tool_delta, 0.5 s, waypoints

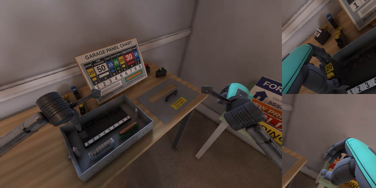R 334 351 361, 14 83 54, 62 -50 60, 20, tips 15 29 124, 24 64 125, 6 65 126, -10 40 66, -21 39 60. L -252 416 277, 1 100 1, 65 0 -76, 38, tips 15 -21 124, 23 -74 125, 6 -74 125, -10 -43 56, -22 -42 51. Base. Camera 533, 0 68 73, 100 -1 0

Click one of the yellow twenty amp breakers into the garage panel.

R500499499500500500499t500500500i500500500m500500500r500500500l501500499 L499501517500500500486t502473492i499515496m500513496r500500500l500500500 B500500500
